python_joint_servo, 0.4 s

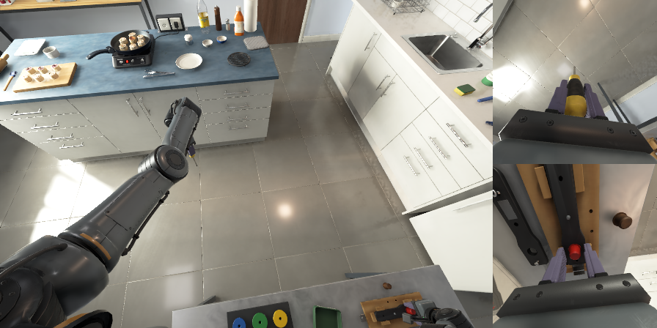R joints 12 13 38 57 -1 -66 13, 409 -586 43, 9 -12 -99, 79 62 0, 36. L joints 57 10 52 29 75 -51 52, 542 513 193, -2 -2 -100, -30 -95 2, 30. Torso joints 696. Base. Camera 218 31 962, 44 24 -87, 48 -88 0
right.servo_j([0.209, 0.222, 0.668, 1.003, -0.020, -1.157, 0.231])
right.gripper.move(0.036)
left.servo_j([0.997, 0.175, 0.911, 0.507, 1.317, -0.898, 0.900])
left.gripper.move(0.030)
torso.move(0.696)
base.move(0.000, 0.000, 0.000)

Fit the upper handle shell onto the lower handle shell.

right.servo_j([0.155, 0.178, 0.750, 1.179, -0.061, -1.356, 0.209])
right.gripper.move(0.072)
left.gripper.move(0.000)
